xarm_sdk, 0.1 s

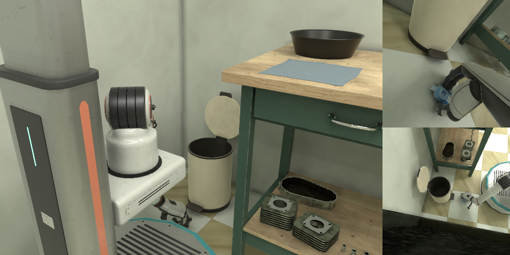R 507 205 22, -1 -1 -100, 78 -63 0, 56, tips 22 28 177, 34 105 178, 9 104 178, -14 57 94, -31 55 85. Camera -558 -648 1173, 75 53 -40, 58 -82 0
arm.set_servo_cartesian([507.3, 205.0, 21.6, -180.0, 0.4, 51.1])
arm.set_gripper_position(347)
arm.move_thumb(21.5, 27.8, 176.6)
arm.move_index(33.6, 104.9, 177.9)
arm.move_middle(8.6, 104.5, 177.7)
arm.move_ring(-14.0, 57.0, 94.0)
arm.move_little(-30.6, 55.4, 84.8)

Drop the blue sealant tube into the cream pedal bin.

arm.set_servo_cartesian([507.1, 204.9, 21.1, -180.2, 0.5, 51.1])
arm.set_gripper_position(343)
arm.move_thumb(20.7, 27.9, 176.6)
arm.move_index(33.6, 104.9, 177.6)
arm.move_middle(8.6, 104.0, 177.3)
arm.move_ring(-14.2, 57.1, 93.4)
arm.move_little(-30.3, 55.4, 84.9)
